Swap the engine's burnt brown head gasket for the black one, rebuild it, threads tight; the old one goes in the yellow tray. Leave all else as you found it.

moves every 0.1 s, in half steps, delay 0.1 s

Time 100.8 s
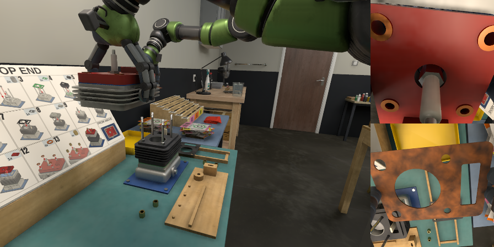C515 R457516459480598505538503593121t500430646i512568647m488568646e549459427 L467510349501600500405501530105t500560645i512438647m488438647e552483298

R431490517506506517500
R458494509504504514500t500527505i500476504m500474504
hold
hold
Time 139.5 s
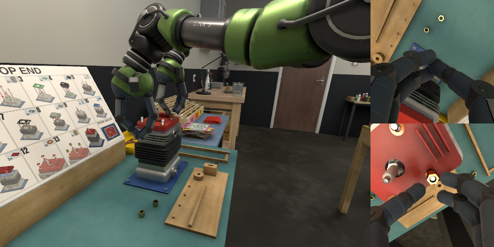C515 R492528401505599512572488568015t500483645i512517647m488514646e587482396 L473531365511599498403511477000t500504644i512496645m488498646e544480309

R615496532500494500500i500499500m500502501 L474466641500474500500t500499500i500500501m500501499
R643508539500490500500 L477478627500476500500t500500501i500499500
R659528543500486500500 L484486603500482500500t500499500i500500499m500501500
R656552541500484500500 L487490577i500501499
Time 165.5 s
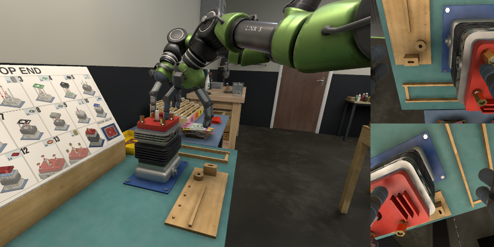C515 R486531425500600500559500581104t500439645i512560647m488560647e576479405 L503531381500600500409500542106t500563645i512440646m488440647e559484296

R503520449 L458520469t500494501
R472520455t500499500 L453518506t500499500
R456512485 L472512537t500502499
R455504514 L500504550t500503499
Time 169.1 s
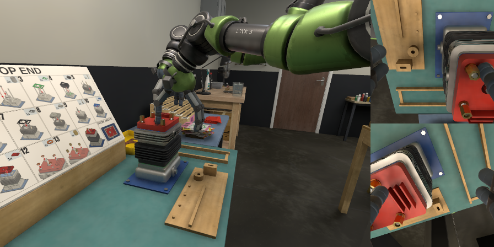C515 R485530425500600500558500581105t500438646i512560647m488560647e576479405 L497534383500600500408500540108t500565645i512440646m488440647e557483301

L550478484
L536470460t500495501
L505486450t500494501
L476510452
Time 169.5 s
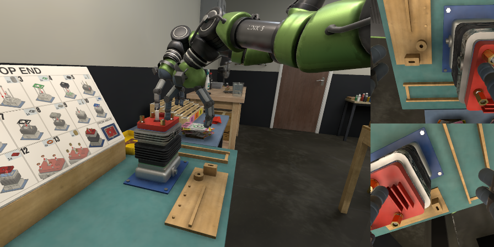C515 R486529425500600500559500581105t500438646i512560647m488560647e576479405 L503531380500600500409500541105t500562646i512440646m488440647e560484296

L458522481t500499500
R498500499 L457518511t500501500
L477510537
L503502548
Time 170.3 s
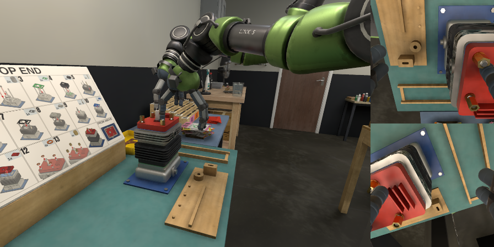C515 R486530425500600500559500581105t500438646i512560647m488560647e576479405 L501533383500600500409500540109t500566645i512440646m488440647e558483299

L505486450t500494501
L476510452t500495501
L458520481t500499500
L457518511t500501500
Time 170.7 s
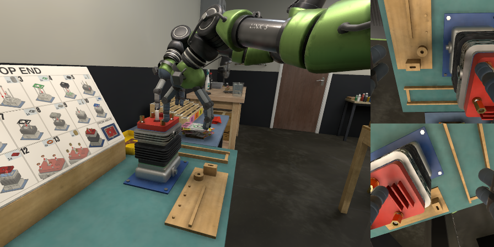C515 R486529425500600500559500581105t500438646i512560647m488560647e576479405 L499533376500600500409500540103t500560646i512440646m488440647e560484295

L477510537
L503502548
L531498535t500501500
L550492514
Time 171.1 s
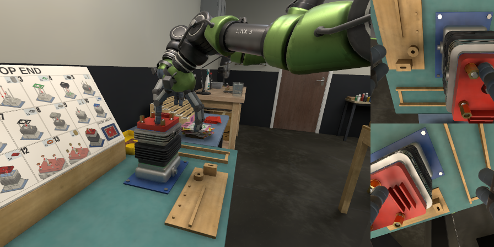C515 R485530425500600500558500581105t500438646i512560647m488560647e576479405 L497534383500600500408500540108t500564645i512440646m488440647e557483301

L548480483
L536470460t500495501
L505486450t500493501
L476510452
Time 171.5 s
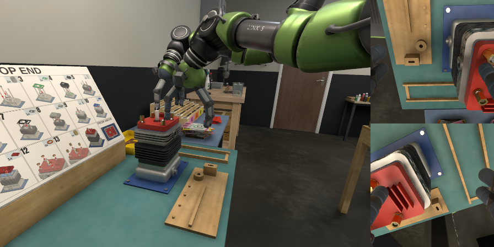C515 R486529425500600500559500581105t500438646i512560647m488560647e576479405 L503531380500600500409500541105t500562645i512440646m488440647e560484296

L458520481t500499500
L457518511t500501500
L478510536
L504502546t500501500
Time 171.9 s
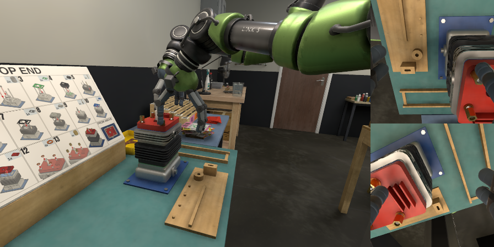C515 R486529425500600500558500581105t500438646i512560647m488560647e576479405 L496534378500600500408500540104t500561646i512440646m488440647e558483298

L532498536t500501500
L549492516
L547480485t500496501
L539468462t500494501
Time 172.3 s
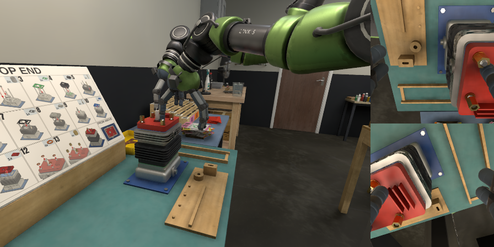C515 R486530425500600500559500581105t500438646i512560647m488560647e576479405 L501533383500600500409500540109t500566645i512440646m488440647e558483299

L524472461t500494501
Lt500496501
Lt500499500
Lt500501500
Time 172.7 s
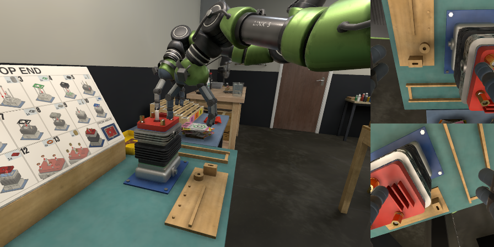C515 R486529425500600500559500581105t500438646i512560647m488560647e576479405 L504530378500600500409500540103t500560646i512440646m488440647e560484295

hold
hold
Lt500501500
hold
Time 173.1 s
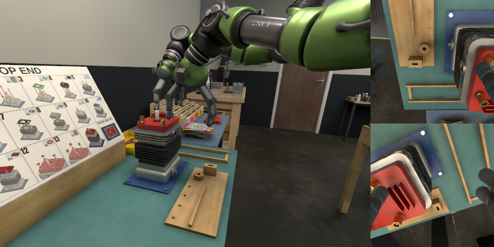C515 R486529425500600500559500581105t500438646i512560647m488560647e576479405 L504530379500600500408500540104t500561646i512440646m488440647e560484295

hold
R502498497 L502498497
hold
hold
hold
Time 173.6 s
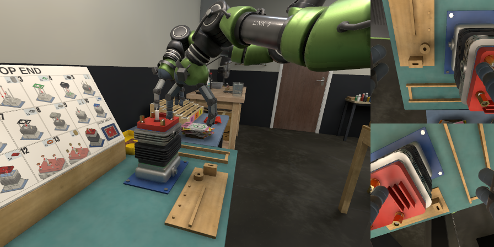C515 R486529425500600500559500581105t500438646i512560647m488560647e576479405 L504529378500600500408500540105t500561646i512440646m488440647e560484295

R510512478
R513524459
R499526452
R478518458
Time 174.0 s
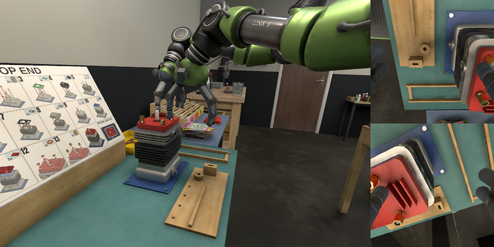C515 R487532420500600500559500581105t500438646i512560647m488560647e578480403 L504529378500600500408500540105t500561646i512440646m488440647e560484295

R461508483
R457502508 L501500498
R470498534
R492492548t500502500
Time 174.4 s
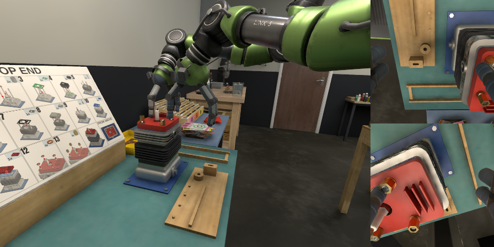C515 R481534419501600500558500582109t500434645i512560647m488560647e572478405 L504529378500600500408500540105t500561646i512440646m488440647e560484295

R522480542t500505501
R545468525t500508501
R552484493t500509502
R543510464t500507501
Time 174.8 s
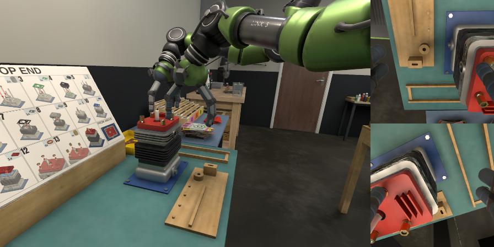C515 R485531424500600500559500581104t500439645i512560647m488560647e576479405 L503530379500600500408500540105t500561646i512440646m488440647e560484295

R507518454t500501500
R478518458t500498500
R459510484
R454504509
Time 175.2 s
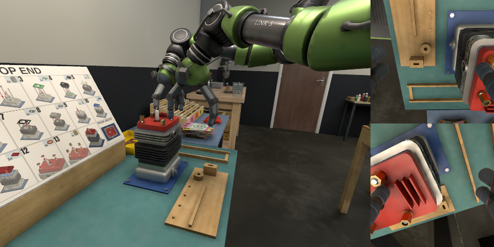C515 R484533418501600500558500581104t500439646i512560647m488560647e576479403 L504529378500600500408500540105t500561646i512440646m488440647e560484295

R472498535
R494492547
R525480541
R546468524t500506501
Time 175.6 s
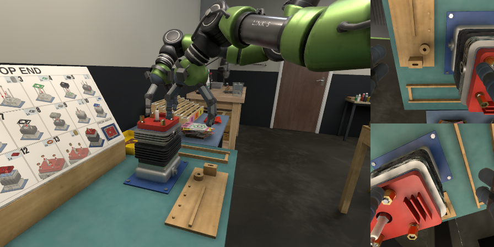C515 R480533423500600500559500581110t500433644i512560647m488560647e572478406 L503530378500600500408500540105t500561646i512440646m488440647e560484295

R552484493t500508502
R542510466
R509520455t500501500
R479518459t500499500
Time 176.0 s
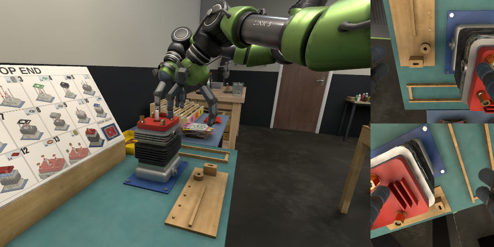C515 R487532420500600500559500581103t500440646i512560647m488560647e578480403 L504529378500600500408500540105t500561646i512440646m488440647e560484295

R459510484
R454502509
R472498535
R493490549501502503500t500501500
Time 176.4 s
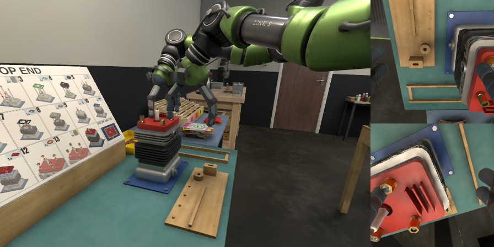C515 R480533419500600500558500582108t500435645i512560647m488560647e572478405 L504530378500600500408500540105t500561646i512440646m488440647e560484295

R525480541t500504500
R545470525t500508501
R552486493t500508502
R540510465t500505501
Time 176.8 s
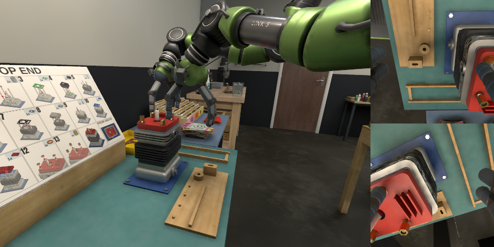C515 R485531424500600500559500581104t500439645i512560647m488560647e576479405 L504530379500600500408500540105t500561646i512440646m488440647e560484295

R507518454t500500501
R478518458t500498500
R460510482
R456504510
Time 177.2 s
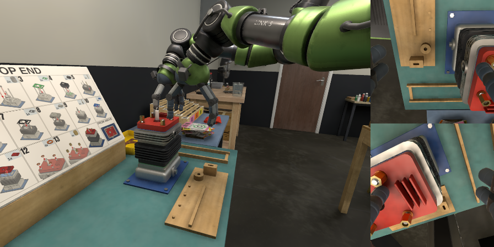C515 R484534417500600500558500581104t500439646i512560647m488560647e576479403 L504529378500600500408500540105t500561646i512440646m488440647e560484295

R472496535
R494492547t500502500
R525480541t500504501
R546468528t500508502
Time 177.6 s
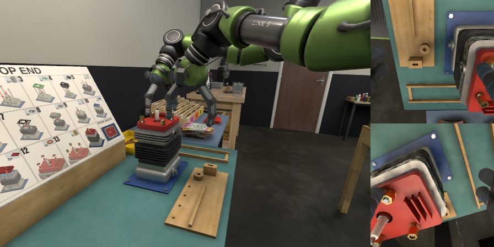C515 R481533423500600500559500581110t500433644i512560647m488560647e572478406 L503530378500600500408500540105t500561646i512440646m488440647e560484295

R545472514
Rt500506501
Rt500501500
Rt500499500
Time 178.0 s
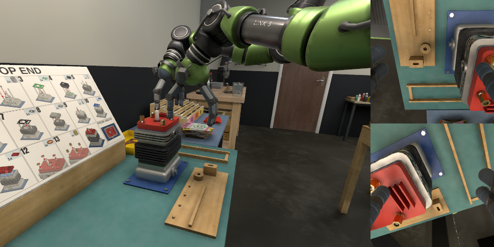C515 R486529425499600500559500581102t500441646i512560647m488560647e576479405 L504529378500600500408500540105t500561646i512440646m488440647e560484295

hold
hold
hold
R509496496503484502500 L481498505
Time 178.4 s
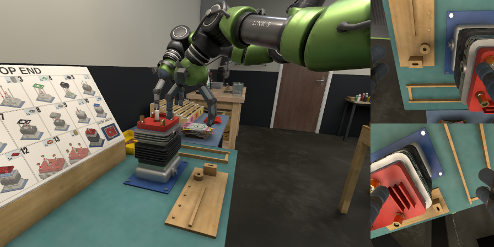C515 R486529425500600500558500581104t500439646i512560647m488560647e576479405 L504530378500600500408500540105t500561646i512440646m488440647e560484295

R516496495504468505500 L459498512
R520498493506458506500 L437498518
R520498493505454507500 L428500522
R519498495505452507500 L431500521
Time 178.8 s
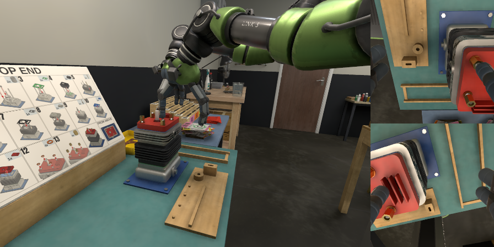C515 R488529424497600503541499591104t500439646i512560647m488560647e577479405 L495530381500600500408500540105t500561646i512440646m488440647e556483301

R519498495505450507500 L445498517
R519496495505450507500 L466498508
R517496494503454506500
R512496495502468505500
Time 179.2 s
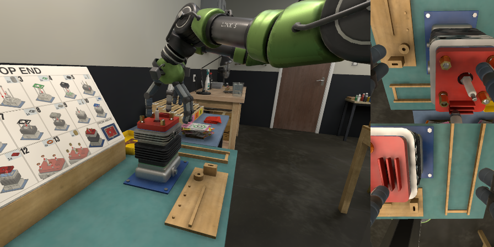C515 R491529424491600504514497599104t500439646i512560647m488560647e578480405 L488530383500600500408500540105t500561646i512440646m488440647e553482305

R507498495501482503500
L500498500
hold
hold
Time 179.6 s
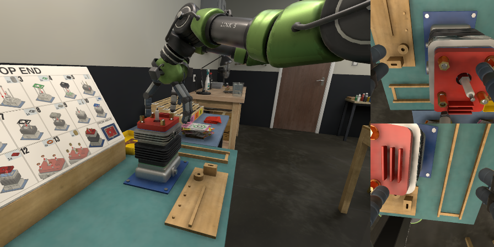C515 R492529423490599503507497600104t500439646i512560647m488560647e578480405 L488530383500600500408500540105t500561646i512440646m488440647e553482305

hold
R503498499
R505500498 L500500496
R518512487 L484514487
R529526473 L468526480
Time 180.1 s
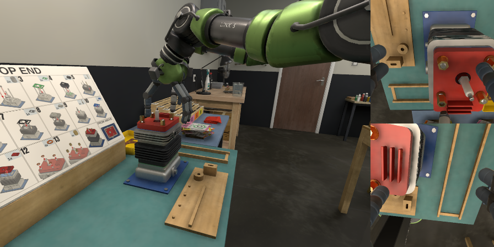C515 R492529423490599503506497600104t500439646i512560647m488560647e578480404 L487530383500600500408500540105t500561646i512440646m488440647e552482305

R522528457 L456526492
R502518451 L456518512
R475508463 L476508535
R459502484 L501504544
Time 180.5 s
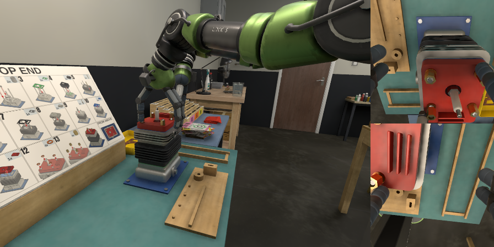C515 R494533417490599504506497600103t500440646i512560647m488560647e581481402 L481534383500600500408500540103t500560646i512440646m488440647e549481308

R455498514t500498499 L529500539
R470494538 L547494522
R501480548t500503500 L551480492
R529468542t500505501 L538470464t500492502
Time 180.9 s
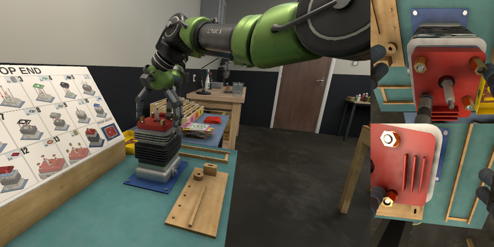C515 R487533419490599503506497600109t500434644i512560647m488560647e576479404 L483534388500600500408500540112t500569644i512440646m488440647e550481309

R550482514t500505501 L512484450t500490502
R553506484 L483508449t500490502
R528518458t500500501 L459520466t500492501
R499518449t500499500 L453520501t500499500
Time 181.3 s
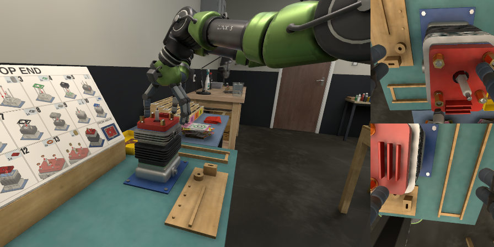C515 R495531421490599503507498600103t500439645i512560647m488560647e582481403 L485532383500600500409500541102t500559646i512440646m488440647e552482305

R469512465 L472510535t500503499
R456506489 L499504547
R461498517 L529498539t500504499
R477492537 L549492523t500502500
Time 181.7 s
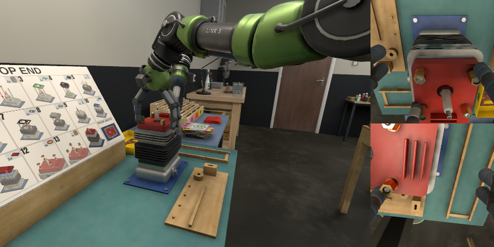C515 R490534415490599504506497600107t500436645i512560647m488560647e578480403 L480534386500600500408500539106t500563645i512440646m488440647e548481310

R507478545t500503501 L553480491t500498501
R531466538 L541470463t500494502
R548482513t500504501 L512484450t500491503
R551506483 L480508450t500491502
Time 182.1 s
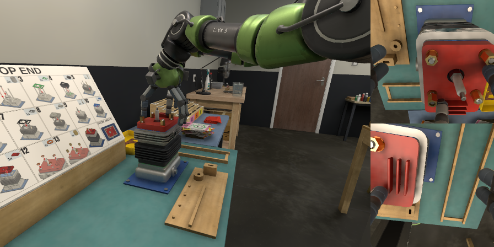C515 R491531423490599503507498600104t500438646i512560647m488560647e578480404 L486531387500600501409500541111t500568644i512440646m488440647e552482306

R528520458t500500499 L462522474t500491502
R499520452t500499500 L457526503t500493501
R468512466t500499500 L475524528
R451506489 L499524538t500497501
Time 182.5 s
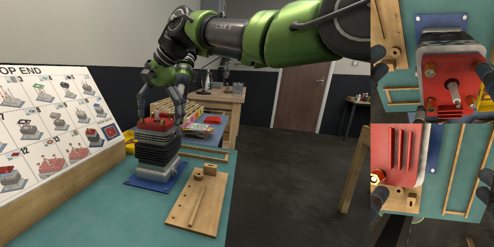C515 R495533416490599504506497600104t500439646i512560647m488560647e581481402 L481531384497600502409496541101t500557646i512440646m488440647e550481308

R455500516 L524520532t500500501
R470494538 L543514513t500500501
R500480546 L548498483t500500501
R528468541t500506501 L537482459t500496502
